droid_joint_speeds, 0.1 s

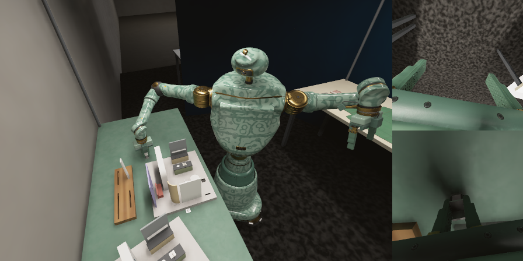R joints 96 111 -118 104 -118 73 117, 228 -594 29, 0 -1 -100, -61 79 -1, 21. L joints 68 96 -23 126 162 -149 129, 313 453 367, 20 16 -97, -60 80 0, 110. Torso joints 329. Base. Camera 1015 -50 908, -76 -19 -62, -21 98 -5

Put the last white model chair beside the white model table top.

[-0.06, 0.05, 0.19, 0.09, -0.03, 0.16, -0.08, 1.00, 0.01, 0.00, -0.01, 0.00, -0.01, 0.01, -0.01, 0.00, 0.000, 0.000, 0.000, 0.00]
